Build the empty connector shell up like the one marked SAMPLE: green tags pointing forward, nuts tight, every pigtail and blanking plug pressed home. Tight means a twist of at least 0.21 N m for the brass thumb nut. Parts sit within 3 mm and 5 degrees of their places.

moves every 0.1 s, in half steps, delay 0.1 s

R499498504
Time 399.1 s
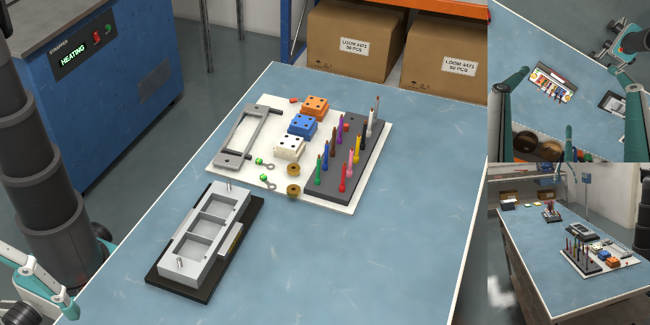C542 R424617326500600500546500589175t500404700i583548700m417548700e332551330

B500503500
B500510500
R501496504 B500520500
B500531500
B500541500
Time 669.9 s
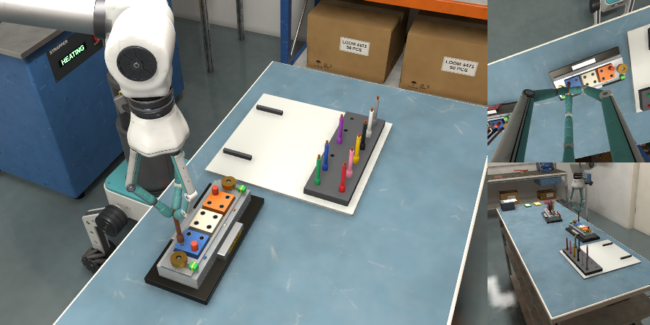C542 R464650393500600500596500527002t500493699i506503699m492505699e378556419

hold
hold
hold
R501508502t500506498i494497498m506496498
R503516503i493496498m507495498
R503524503
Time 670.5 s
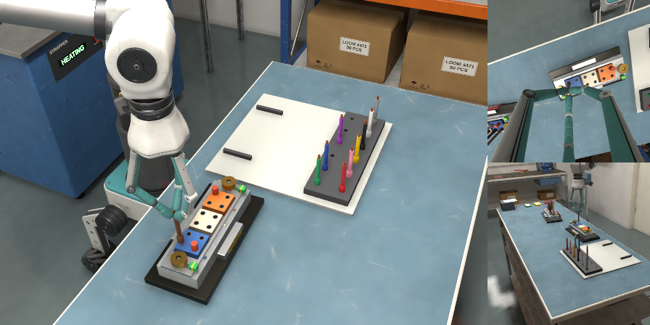C542 R464651393500600500596500527001t500494699i505503699m492505699e378557419

R501526502m507495497
R497524503
R495520503
R497500503
R497490503
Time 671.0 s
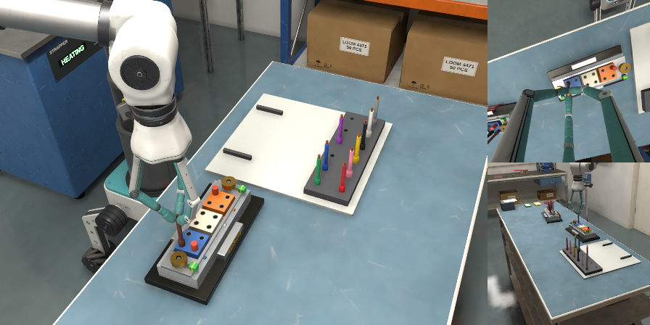C542 R465653393501600500596499527001t500494699i505503699m492505698e379558419

R497488503
hold
Ri493498498m508495497
hold
hold
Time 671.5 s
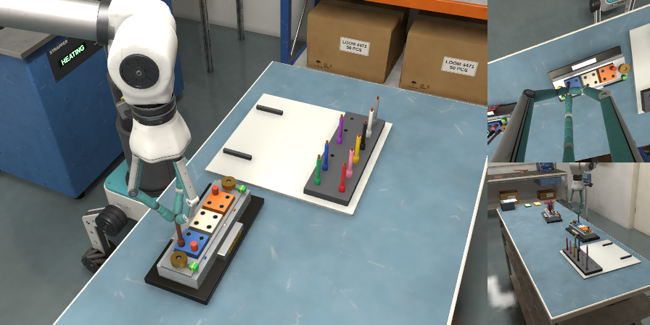C542 R464653393500600501596500527001t500494699i505503700m492505699e378557419

R499492504t500503499i497498499m504497499
R499486504t500499500i500499500m500500499
R501468504i501500500m499500500
R504450507t500498500i501501500m499501500
R527450523t500498500i502502500m498501500
R553464544t500492500i508505500m493504500e534506496
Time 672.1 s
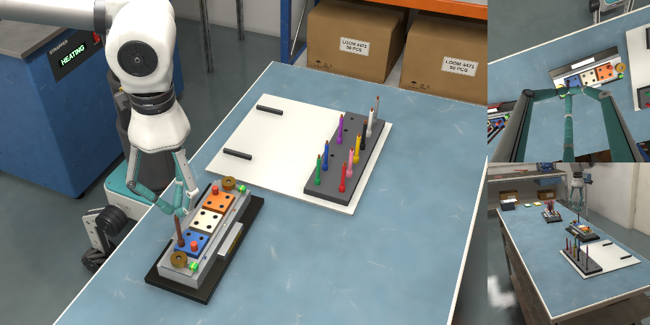C542 R465646394500600500596500527005t500491699i507504700m490506699e378555419

R584482568t500492500m495503500
R607492584
R617500595
R620506597498502500500
R620508597
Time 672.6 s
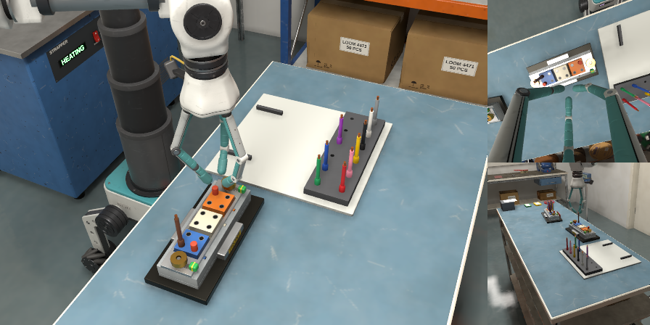C542 R484645408500600501596500527020t500483699i514508700m485508699e391561419

R620510597
R621508595
R620510597500502500500e619532535
R620510597
R620510597
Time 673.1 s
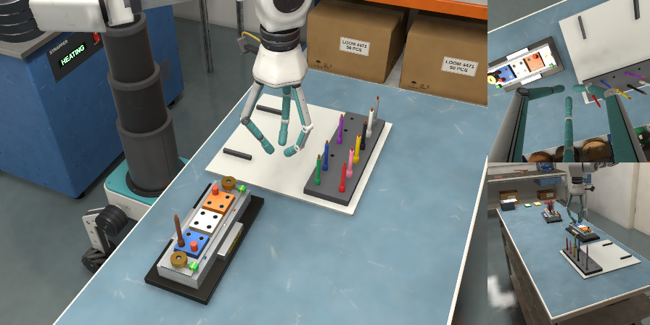C542 R510647428500600500597500525020t500483699i514508700m485508699e416571424

R620510597
R621510595
R621512595
R617516595499502498500
R608520588
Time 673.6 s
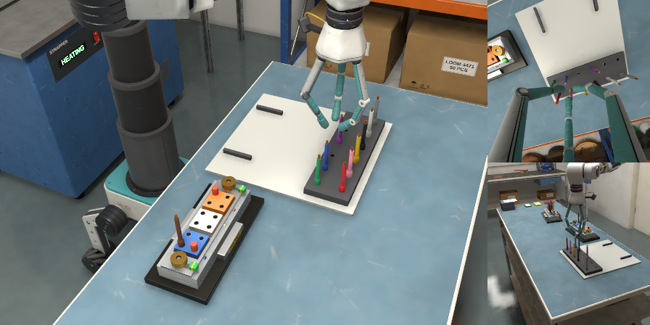C542 R537650448499600500597501525020t500483699i514508700m485508699e443576437

R594526577
R563534553
R534538529e536504540
R510530511
R501518504
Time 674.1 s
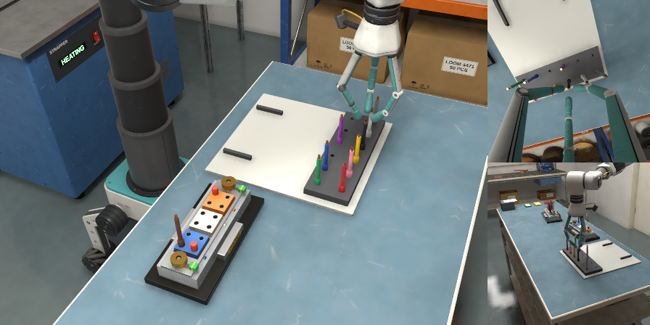C542 R553658460499600500597501524020t500483699i514508700m485508699e461577453

hold
hold
hold
R498508501t500502500i497498499m502499500
R498516501500502500500t500504500i495497499m504498500
R497516503i496497500
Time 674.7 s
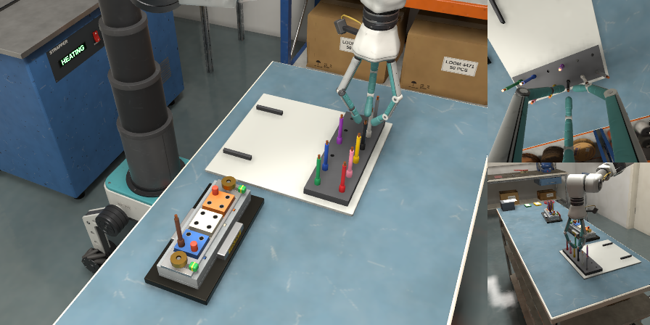C542 R553659460500600500597500524019t500484699i513508700m486508699e461578453

R497508503t500504500i497498500m504498500
Rt500504500i496498500m503498500
Rt500504500i496498500m503498500
Rt500504500i496498500m503498500
R500494502t500504500i501500500m504498500
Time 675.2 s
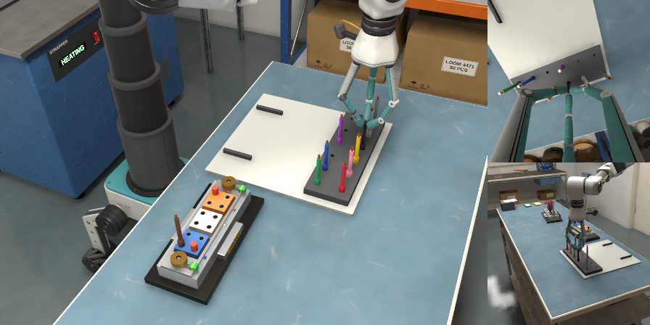C542 R552662460500600500597500523005t500491699i507504699m491505699e461579454

R500472502t500502499i496498498m503498498
R498444501i495497498m503498498
R487408495t500502499i494496498m504497498
R471386485i495497499m504498499
R442388461500498500500t500503499i496498499
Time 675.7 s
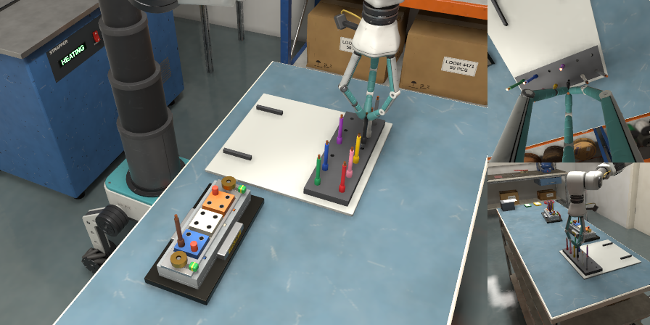C542 R552655460500600500597500523002t500492699i506503699m492504699e460576452

R412408439e424468415
R388434421
R377452412501498502500
R372468411
R372478411
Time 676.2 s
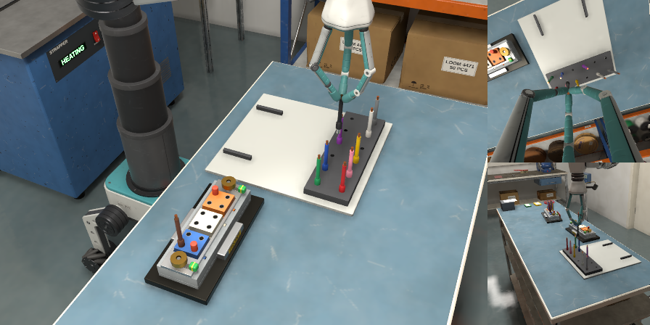C542 R534636447501600500597499524002t500492699i505503699m492504699e442571434

R370486410500498502500
R372486409
R370486408500498502500
R370486408e369460464
R370490408e371452471
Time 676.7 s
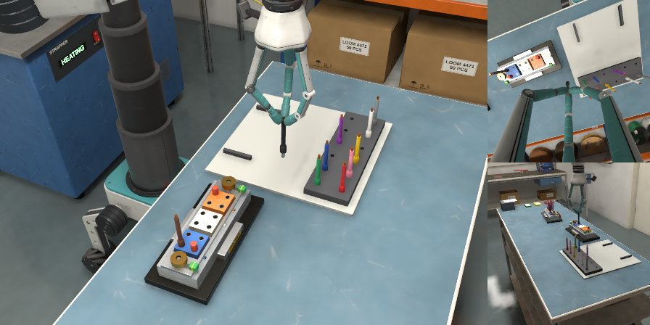C542 R507633427501600500597499526002t500492699i505503699m492504699e414567422

R370494410500498502500
R372504411
R375518414
R389546423
R410568439502498500500
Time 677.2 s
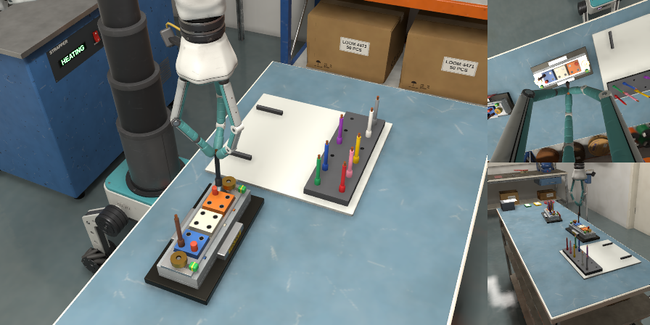C542 R479633407500600499596500527002t500492699i505503699m492504699e387557418

R444574461
R473566483500500500500
R493542496
R499522504
hold
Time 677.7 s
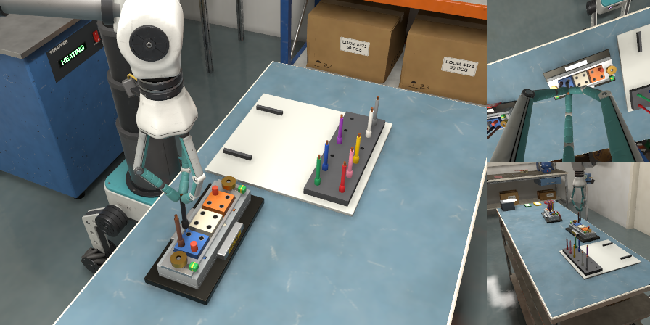C542 R467647398500600501596500527002t500492699i505503699m492504699e379556419

hold
hold
R501498506
R502498509
R502498509
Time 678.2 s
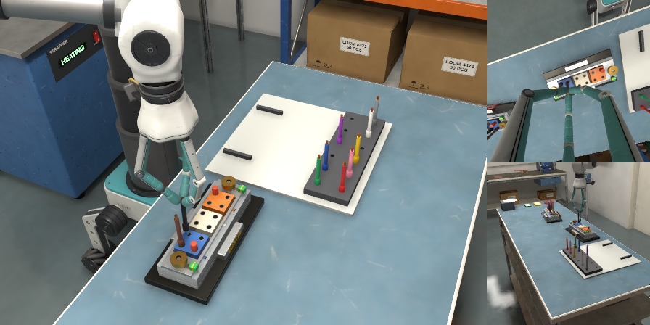C542 R467649399500600500596500527002t500492699i505503699m493504699e379557419

R502498507
R501504504
R499508504
R499512504
R500512502
